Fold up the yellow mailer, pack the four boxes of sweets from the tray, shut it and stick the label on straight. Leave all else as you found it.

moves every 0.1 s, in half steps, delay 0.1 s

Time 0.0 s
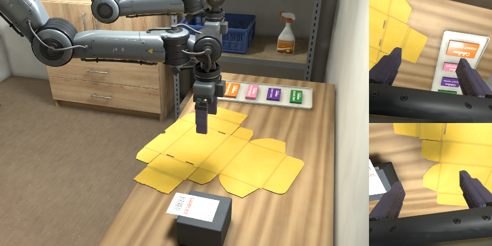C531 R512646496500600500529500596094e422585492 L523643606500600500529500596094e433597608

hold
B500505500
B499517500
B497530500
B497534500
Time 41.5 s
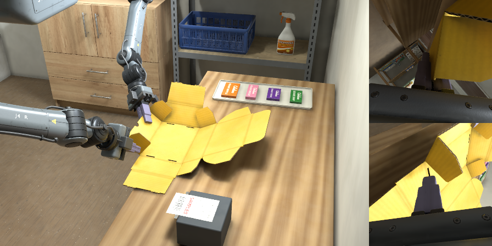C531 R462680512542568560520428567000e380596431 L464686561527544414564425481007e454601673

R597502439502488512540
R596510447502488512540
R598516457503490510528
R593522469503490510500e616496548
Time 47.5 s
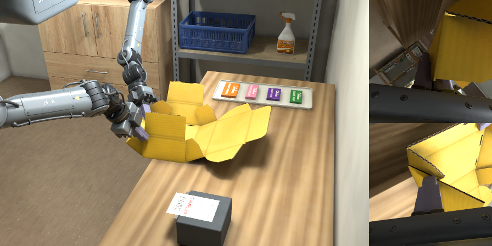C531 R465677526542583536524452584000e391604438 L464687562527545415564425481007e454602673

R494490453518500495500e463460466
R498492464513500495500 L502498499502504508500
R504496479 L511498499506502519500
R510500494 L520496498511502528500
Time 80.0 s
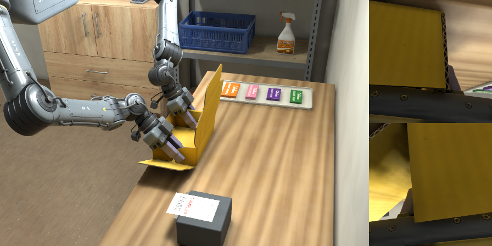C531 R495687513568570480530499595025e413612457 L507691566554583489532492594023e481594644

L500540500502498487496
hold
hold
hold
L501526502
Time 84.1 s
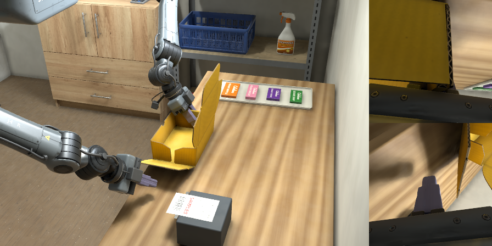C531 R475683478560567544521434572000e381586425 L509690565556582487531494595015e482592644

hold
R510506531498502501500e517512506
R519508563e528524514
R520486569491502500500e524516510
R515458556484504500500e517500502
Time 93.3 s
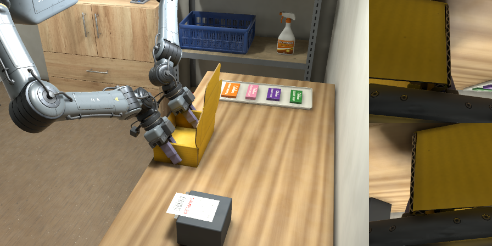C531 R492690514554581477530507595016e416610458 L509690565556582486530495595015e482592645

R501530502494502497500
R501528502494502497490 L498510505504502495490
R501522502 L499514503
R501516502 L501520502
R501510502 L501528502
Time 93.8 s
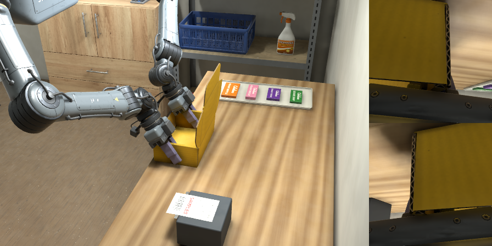C531 R492690514554581478530506595015e416610457 L509690564556581486530495595014e482592645

R501506502 L502534503
L502538503e507506471
L500542504
hold
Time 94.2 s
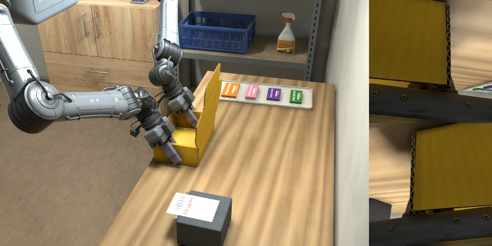C531 R492690514554581478530506595015e415610457 L509690564556581485530496595014e483591644

hold
L500542504
hold
hold
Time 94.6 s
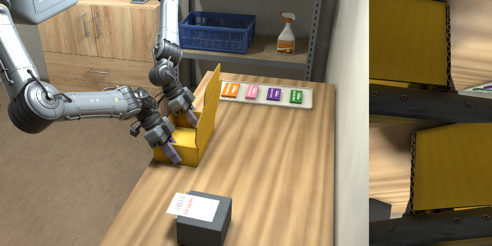C531 R492690514554581478530506595015e415610457 L509690564556581485530496595014e483591644

hold
hold
hold
L502542503509504495500
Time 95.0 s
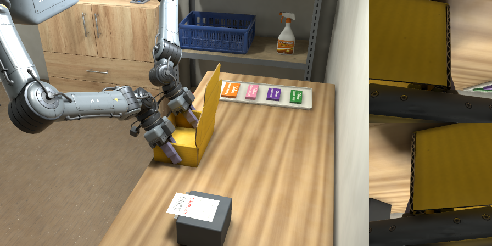C531 R492690514554581478530506595015e415610457 L509690564556581485530496595014e483591644

hold
hold
R501502502 L502520503
R503498501 L504502503
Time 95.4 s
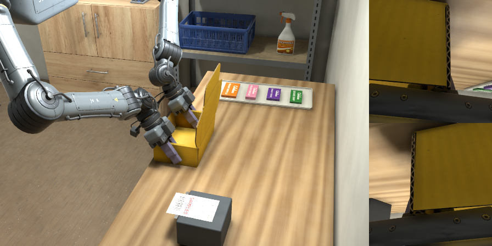C531 R492690514554581478530506595015e415610457 L509690564556581485531496595014e483591644

R514498497 L513498499
R527498492 L527498494507502496500
R533500489e522494515 L532500491
R531500490e520496516 L527502492
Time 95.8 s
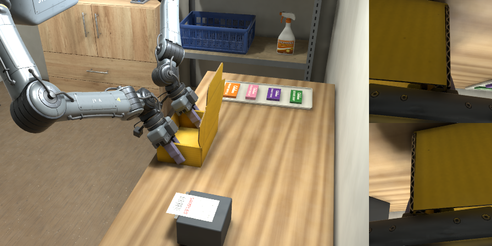C531 R496689513555580477531506595015e417610457 L513690563557581485531495595014e483591644

R523504492e516498516 L520504496
R516506496 L514506497
R509506495 L506508499
hold
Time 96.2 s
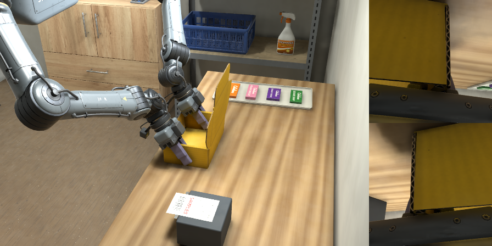C531 R500690511555581478530506595015e419610459 L517690562557581485531495595014e484591642

hold
R500500500500500500500 L500500500500500500500
hold
hold
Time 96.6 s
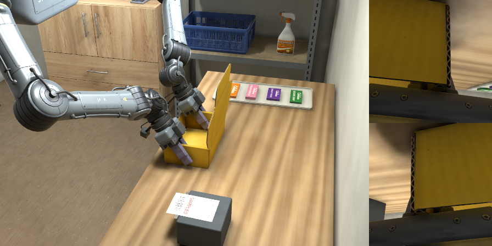C531 R501690512555581479530504595014e418610459 L517690562556581485531497595014e483591642

hold
hold
R501502497494502501533 L500502500504500500534
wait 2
R499502498 L498500501
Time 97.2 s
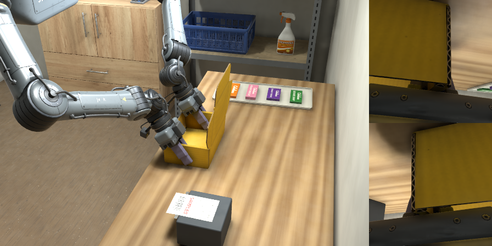C531 R501689512555581480530503595016e418610458 L517690562556582484531497595013e483591642

hold
hold
hold
hold
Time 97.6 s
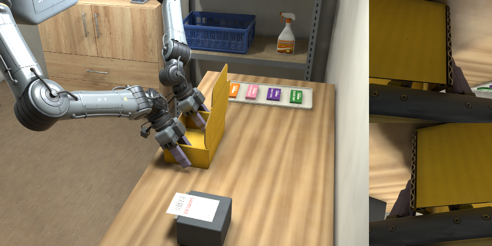C531 R501689511554581478531506595047e418610459 L517690562556582486531496595048e483592642

R497494502497500499500 L498492501503502496500
R492468502492500498500 L493468504506502494500
R487442505 L487444505
R486430508 L487432505e498486526
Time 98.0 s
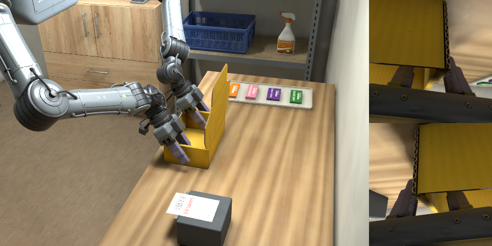C531 R499685512555580475531509595047e418610459 L516685562558581487532493595048e484591643

R485434506502494499493 L476434515500494500509e493492529
R481438503504472495500 L451446539495480496500
R473444501507450492488 L423460559492466493518
R461448499509442491500e479416404 L409468567490462494500
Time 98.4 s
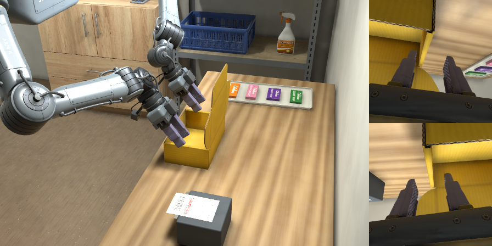C531 R496670513560579485517506598047e413608452 L508671569560579491522494597048e481590651

R455450497509442491486 L415468573490460494523
R450454496509440491500 L426472585490454494500
R439456493510440490500 L434480596490448499500
R432458489510440490500 L454490599489448504500
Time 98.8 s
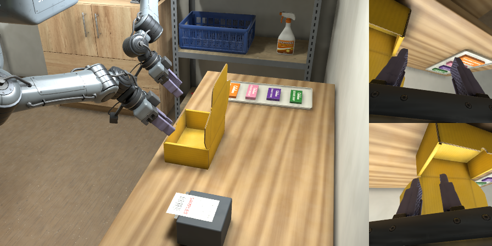C531 R485659512565574518472501596033e404591433 L490664586564577505490502599074e463601665

R433460487509442491500 L472500598487448510500
R439462488509448491500 L488506589487454510500
R441466489510454492500 L494510579490458510503
R444468490508456493500 L499508572490460510500
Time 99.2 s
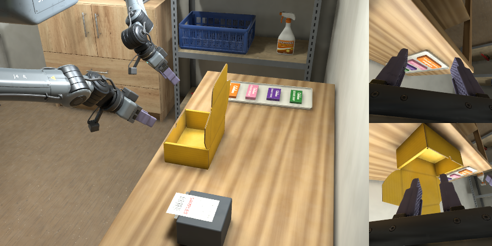C531 R470650510556568548436498577033e387577422 L485664606554582519454509588074e444600681

R445468487507454492500 L498508570490462510500
R442468486507454492500 L500508573489462509500
R437466485508450493500 L499508581487456510503
R432464485508448493500 L498510588486452512500
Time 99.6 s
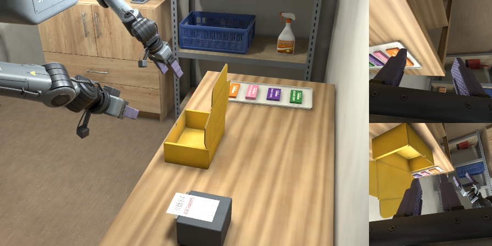C531 R457643507539562568413500550033e377567419 L485666622540588526429511570077e418604684

R455476489506466494500 L496512591486450512500
R485492494 L495512594488450511500
L498510595487450514500
L499510592487448514500
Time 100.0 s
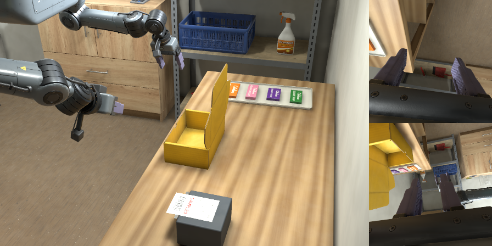C531 R449639505526558577405502531033e372563418 L484668643520594528408509537077e389619661

L497512586487448514500
L498510583486452512500
L500506550490470508500
L502502512
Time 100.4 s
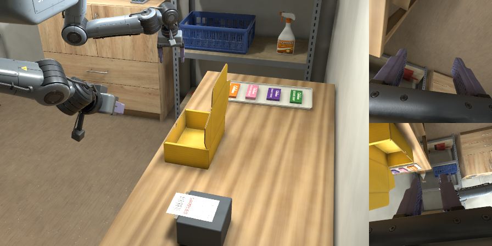C531 R450639505526558577405501531033e372563418 L483670662501598521400501501077e393629642

L503502496498498501500
hold
L503500498500500500500
hold
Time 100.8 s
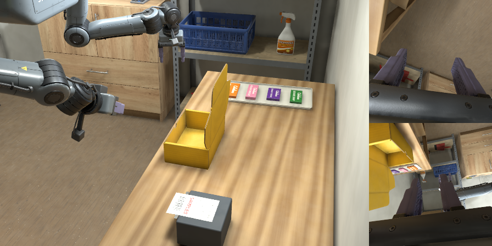C531 R450639505526558577405501531033e372563418 L483670663500598520400500499077e395629641

hold
L501500497
hold
hold
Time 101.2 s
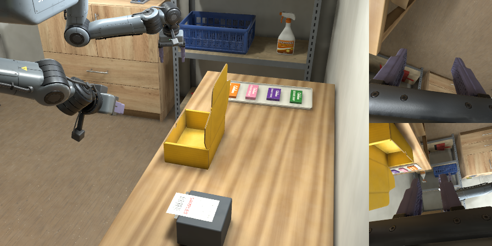C531 R450639505526558577405501532033e372563418 L483670662500598520400500499077e395629641

hold
B503500497
B514502485
B529504468
B542505453
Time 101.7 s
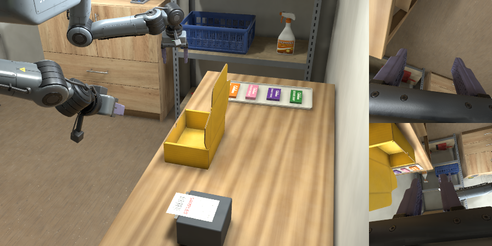C531 R451639503529558576406501535033e372563418 L489671659500598520400500502077e399629640

B551505444
B553505442
L499500498 B549505446
B540504456
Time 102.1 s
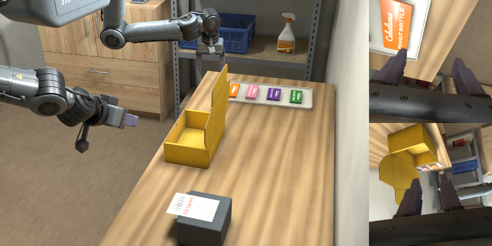C531 R462639487541558570413502550033e369563417 L527670635504598520402500519077e431629633

B526503471
B510501488
hold
hold
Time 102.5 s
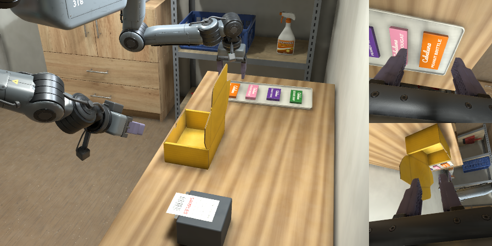C531 R466639480546558567417501556033e368563417 L541670622505598520403500526077e450629626

hold
hold
R500500500
hold
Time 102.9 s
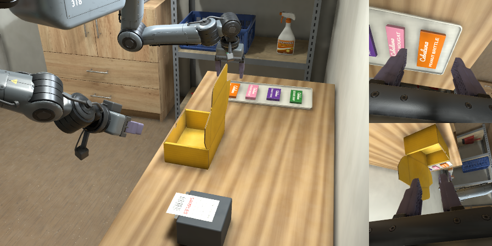C531 R465639481546558567417501556033e368563417 L540670623505598520403500526077e449629626

hold
hold
L505528522
L508556544
